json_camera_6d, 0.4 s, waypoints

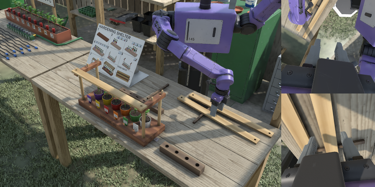R 397 90 1494, -2 79 61, -71 41 -57, 58. L 429 -415 1338, 1 81 58, 29 -56 78, 36. Base. Camera 1008, -1 -81 -58
{"right": {"position": [0.397, 0.090, 1.494], "rotation": [0.703, 0.445, -0.554, -0.710, 0.414, -0.570], "gripper": 0.058}, "left": {"position": [0.429, -0.415, 1.338], "rotation": [-0.957, -0.164, 0.238, 0.289, -0.561, 0.776], "gripper": 0.036}, "base": [0.000, 0.000, 0.000]}

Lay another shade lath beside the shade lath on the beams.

{"right": {"position": [0.397, 0.120, 1.516], "rotation": [0.704, 0.440, -0.558, -0.710, 0.419, -0.566], "gripper": 0.058}, "left": {"position": [0.428, -0.415, 1.338], "rotation": [-0.957, -0.164, 0.238, 0.289, -0.561, 0.776], "gripper": 0.036}, "base": [0.000, 0.000, 0.000]}
